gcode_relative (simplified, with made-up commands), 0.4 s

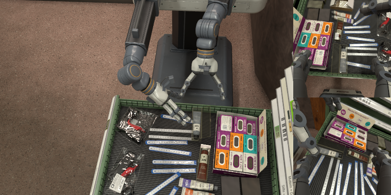R 652 -32 185, 4 73 -69, 91 25 32, 126, tips 0 -75 145, 12 74 147, -12 74 147. L 593 42 195, 55 1 -84, 2 -100 0, 126, tips 0 75 145, 12 -74 146, -12 -74 146. Camera 1305 -4 1185, -56 -13 -82, -13 99 -7

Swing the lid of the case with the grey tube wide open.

M2
